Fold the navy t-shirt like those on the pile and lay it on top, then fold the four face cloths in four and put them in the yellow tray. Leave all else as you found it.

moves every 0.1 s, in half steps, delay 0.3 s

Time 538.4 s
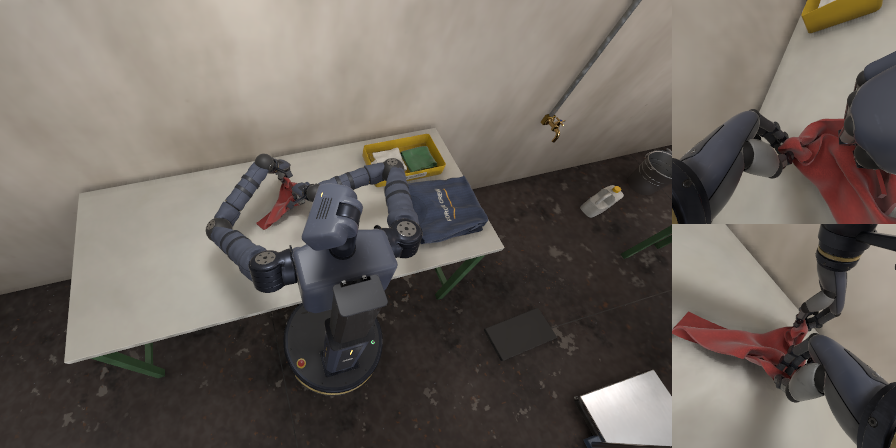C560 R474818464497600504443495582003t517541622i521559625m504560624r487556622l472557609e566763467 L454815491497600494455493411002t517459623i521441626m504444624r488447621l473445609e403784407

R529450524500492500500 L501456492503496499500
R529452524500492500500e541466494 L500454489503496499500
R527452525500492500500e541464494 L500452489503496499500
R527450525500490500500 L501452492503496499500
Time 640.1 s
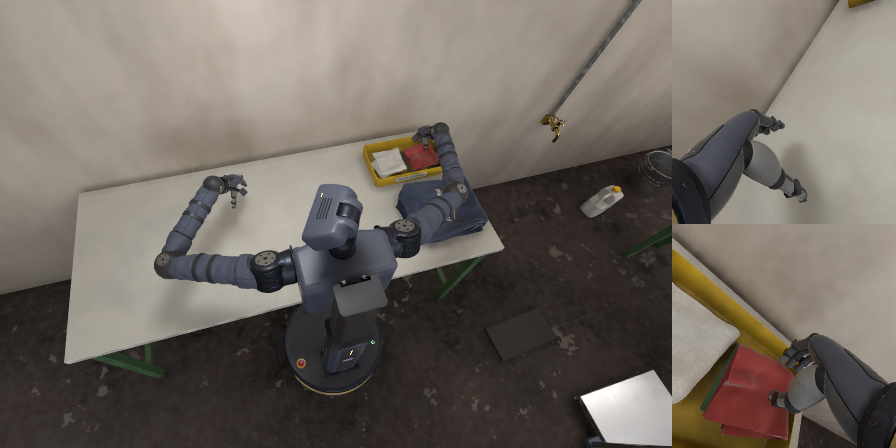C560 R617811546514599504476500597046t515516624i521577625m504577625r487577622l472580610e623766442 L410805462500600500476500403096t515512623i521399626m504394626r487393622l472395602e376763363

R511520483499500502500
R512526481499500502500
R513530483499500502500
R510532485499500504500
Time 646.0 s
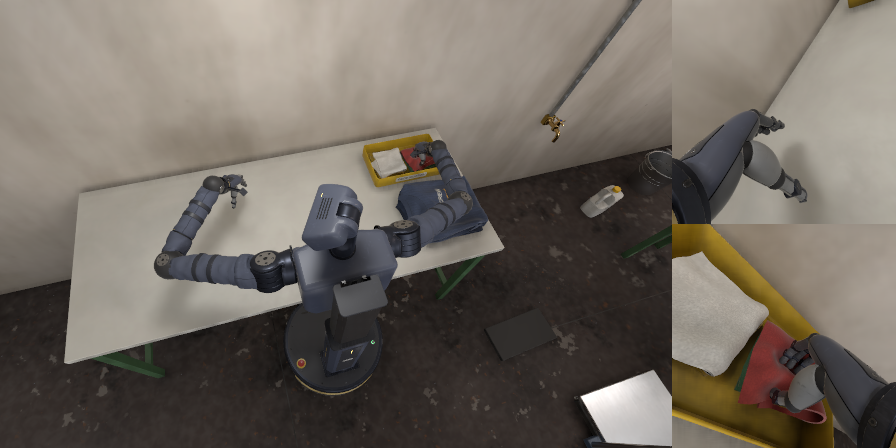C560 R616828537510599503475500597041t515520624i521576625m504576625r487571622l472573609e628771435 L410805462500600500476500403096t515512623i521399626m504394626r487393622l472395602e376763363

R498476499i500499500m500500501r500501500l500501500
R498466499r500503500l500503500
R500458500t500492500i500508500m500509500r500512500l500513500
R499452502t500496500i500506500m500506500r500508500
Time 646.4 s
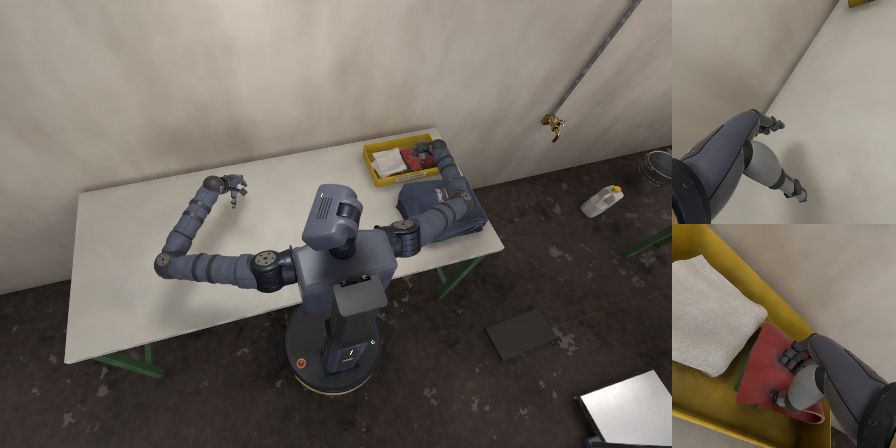C560 R616827537510599502475500597041t515519624i521575625m504575625r487570622l472572609e629771435 L410805462500600500476500403096t515512623i521399626m504394626r487393622l472395602e376763363

R498450506500498500500t500492500i500508500m500508500r500511500l501510499
R495450507500496500500t500496500i500503500r500506500l501507499
R495454509t500492500i500507500m500507500r500509500l500506499
R496458511500498500500t500496500i500502500m500503500r500503500l500503500
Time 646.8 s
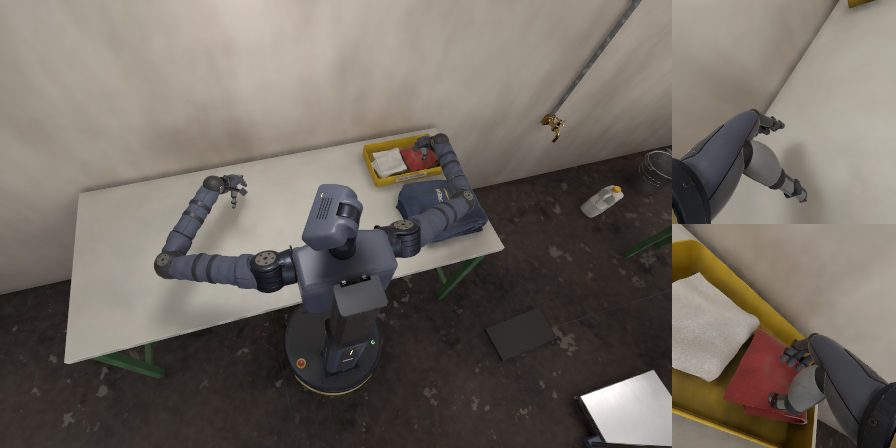C560 R616817537510599502475500597052t515514624i521580625m504581625r487579622l472584610e630768434 L410805462500600500476500403096t515512623i521399626m504394626r487393622l472395602e376763363

R496466509500498500500t500493500i500507500m500506500r500506500l500501500
R497474507t500494500i500506500m500505500r500505500l500502499
R498484506l500504499
Rl500503499
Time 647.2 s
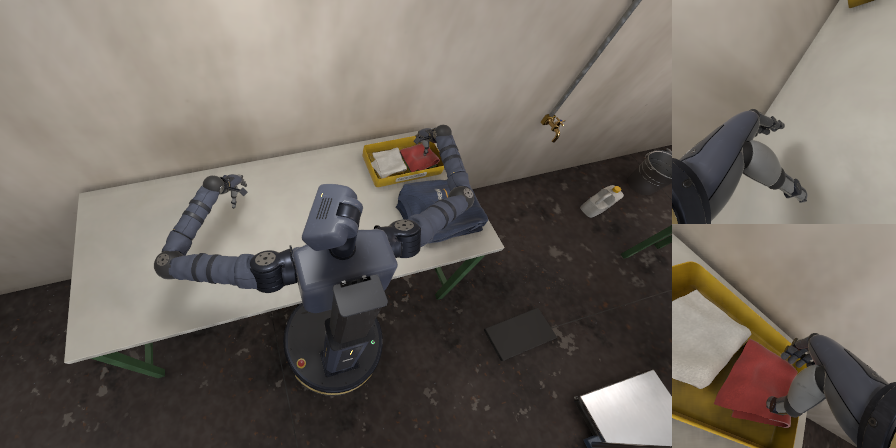C560 R615807539510599503473500596064t515507624i521586625m504587626r487587622l472590609e628766437 L410805462500600500476500403096t515512623i521399626m504394626r487393622l472395602e376763363

Rl501500500
Rl500501500
Rr500501500
R497492497t500499500i500501500m500501500
R490484492
R482472485499500502500t501497500i500503500m500503500r500503500l500502499
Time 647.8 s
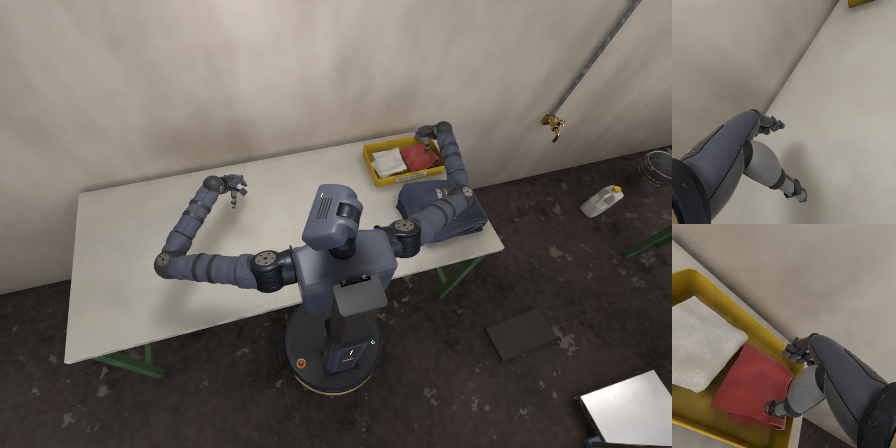C560 R614805540510599503472500596075t515501624i521592625m504592626r487592622l472594608e627765438 L410805462500600500476500403096t515512623i521399626m504394626r487393622l472395602e376763363

R474462479t501500500i500501500m500501500r500501500l500501500
R466458472499498502500t500496500i500504500m500505500r500505500l500504498
R461458468499498504500t500499500i500501500m500501500r500501500l500501500
R458462465499500504500t500494500i500505500m501506500r500506500l500504498
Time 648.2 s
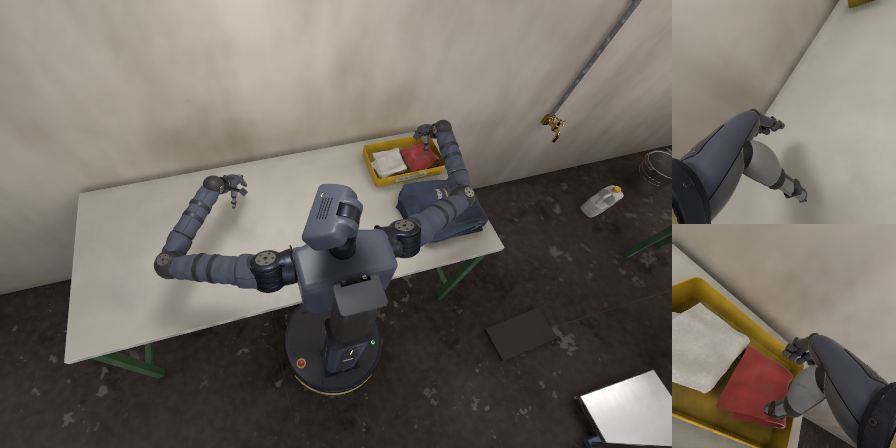C560 R611800538509600503472500596079t515500624i521594626m504594626r487594622l472595607e628764437 L410805462500600500476500403096t515512623i521399626m504394626r487393622l472395602e376763363

R456466464499500504500t500498500i500502500m501501500r500501500l500502499
R452472463498500506500t500495500i500505500m500506500r500506500l500505498
R450476462498500506500t500498500m500501500r500501499l500501499e511486487
R448480461498500506500t500495499i500504499m500505499r500505499l500504498
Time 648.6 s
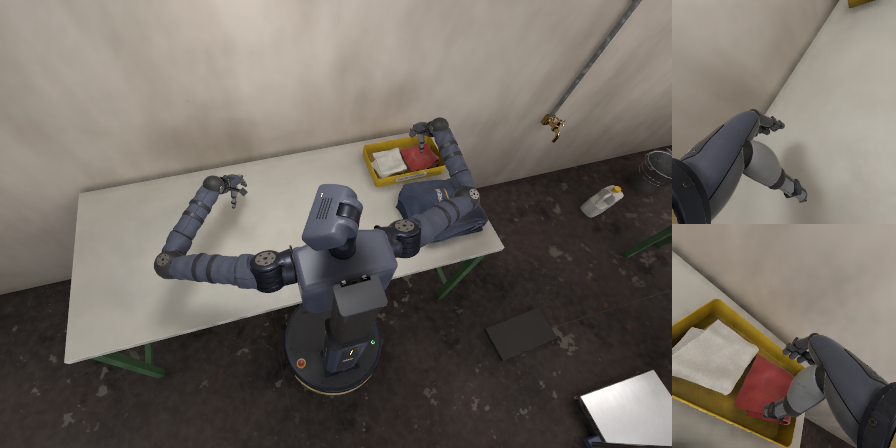C560 R603792531507600503472500596087t515496624i521598626m504598626r487598622l472598606e631762434 L410805462500600500476500403096t515512623i521399626m504394626r487393622l472395602e376763363

R449480459498500506500t500499500i500501500m500501500r501501500l500502499
R449486459498500506500t500496499i500503499m500505500r501505500l499506497
R452490463t500501500i500501500m499500500r500501500l500501500
R461494468499500504500t500497499i500502499m500504500r500504500l500503499
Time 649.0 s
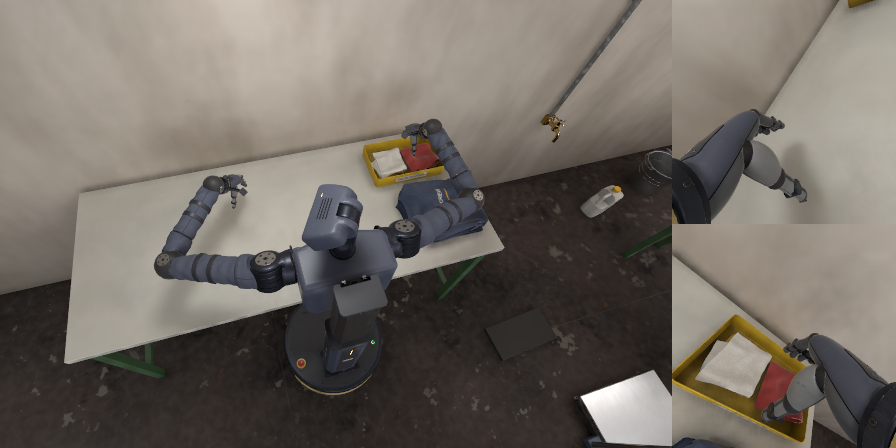C560 R591786522503600501472500596095t515491624i521602625m504602625r487602621l472600605e634759431 L410805462500600500476500403096t515512623i521399626m504394626r487393622l472395602e376764363

R471496476r500502500
R482498487
R491500495497500501500
hold
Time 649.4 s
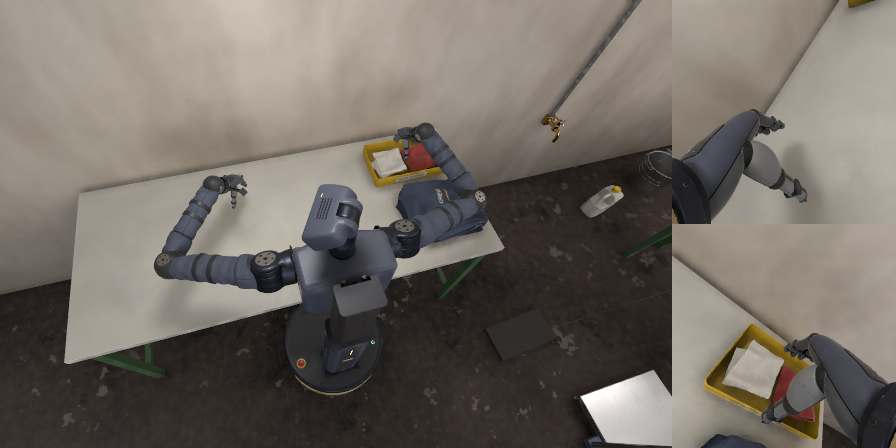C560 R582784515501600501472499596096t515490623i521603625m504605626r488606622l472604603e635758429 L410805462500600500476500403096t515512623i521399626m504394626r487393622l472395602e376764363

hold
hold
hold
hold
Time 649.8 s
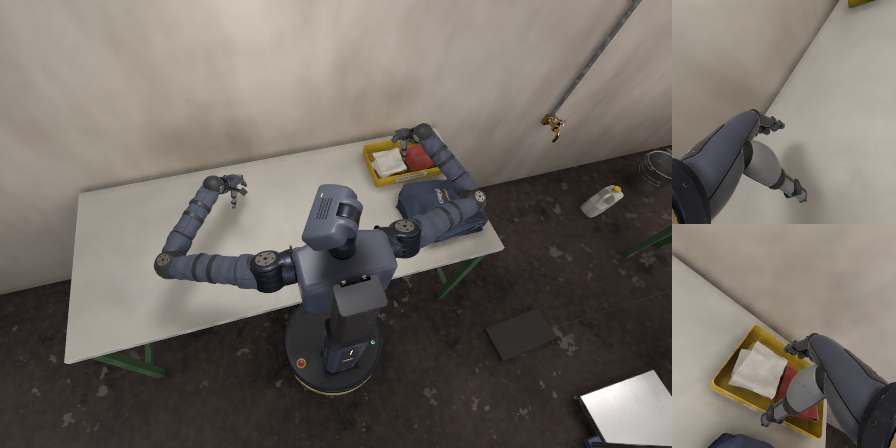C560 R580784513500600500472500596096t515488623i521602626m504606626r488607622l472603603e635759430 L410805462500600500476500403096t515512623i521399626m504394626r487393622l472395602e376764363

hold
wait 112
R511504504501500498500t500503501i500499500m500497500r500497500l500499500
R524510511501500496500t500508502i500496501m500496500r500496500l500496502
R537516516502500494500i500496500m500495499r500495500l500496502
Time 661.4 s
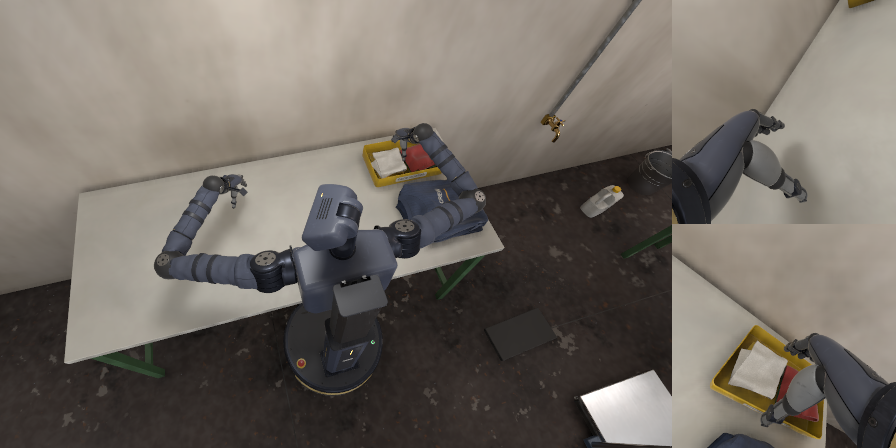C560 R580784513500600500472500596096t515488623i521604625m504606626r488607622l472603603e635759430 L410805462500600500476500403096t515512623i521399626m504394626r487393622l472395602e376764363

R546522520504500491500t500510501i500495500m500492500r500492500l500495502
R553526524504502489500t500510500i500495499m500488500r500488500l500495502
R558528526504502489500t500507499m500487500r500488500l499493503
R560530527502500488500t500510500m500488500r500488500l499494501
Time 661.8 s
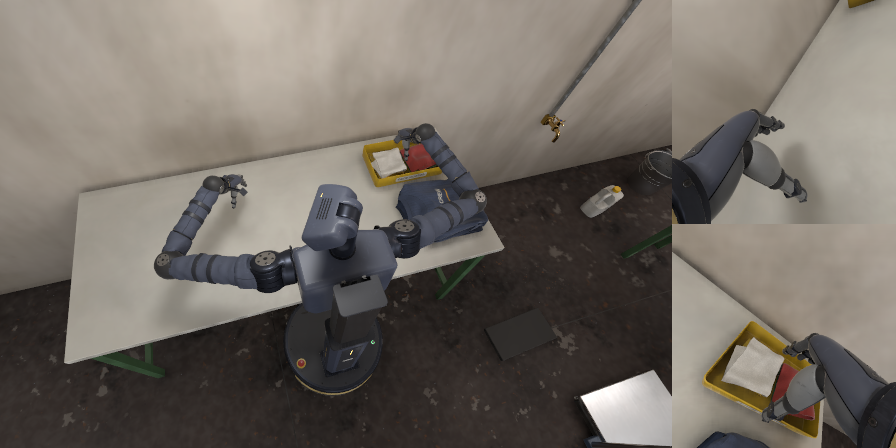C560 R585786516503600501472500596091t515494624i521597627m504603625r488603622l473597606e635759429 L410805462501600500476500403096t515512623i521399626m504394626r487393622l472395602e376764363

R560532527502500488500t500511500i500495499m500488500r500488500l499492500
R558534526505502487500t500512500i500492499m500488500r500488500l500490500
R559534525505502487500t500510500i500491500m500488500r500488500l500494500
R561534525505502487500t500509500i500490500m500489500r500490500l500495500
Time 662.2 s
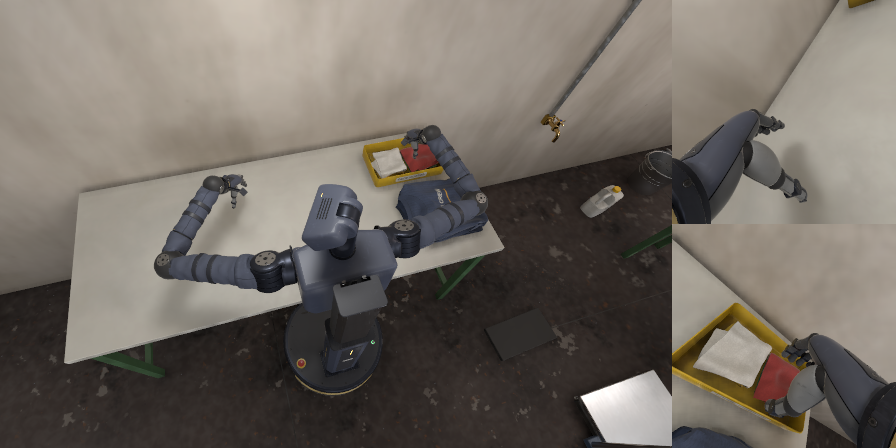C560 R598792521511599503473500596070t515504624i521591626m504588625r488588622l473588610e636759427 L410805462501600500476500403096t515512623i521399626m504394626r487393622l472395602e376764363

R560534527505502487500t500509500i500488500r500493500l500492500
R560534527505500487500t500509500i500488500m500495500r500495500l500489500
R561536525503500486500t500510500i500487500m500492500r500492500l500489500
R557540524503502486500t500510500i500487500m500495500r500495500
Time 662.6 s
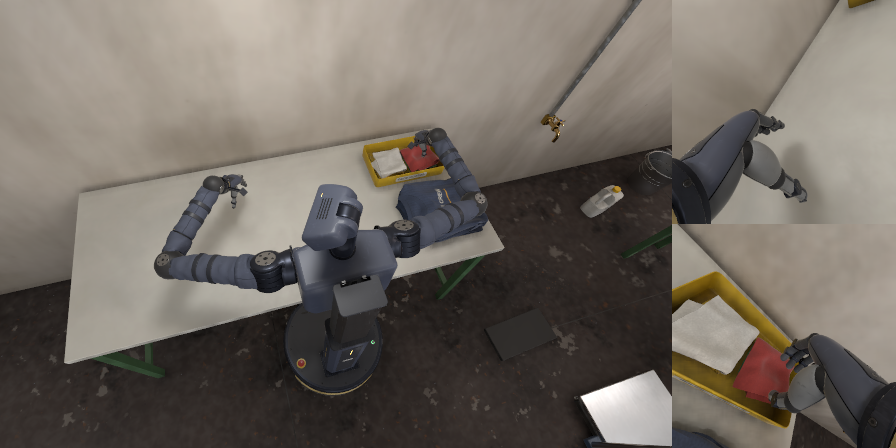C560 R611800527521598506474500597045t515518625i521581626m504573625r488574622l472579609e636760427 L410805462500600500476500403096t515512623i521399626m504394626r487393622l472395602e376764363

R552542522506502485500t500510500i500491500m500495500r500495500l500494500e494504511
R542544518505502487500t500504500i500493500m500495500r500495500l500494500e494508504
R534542513504500491500t500505500i500495500m500495500r500495500l500494500e493512506
R521538508501500492500m500495500r500495500
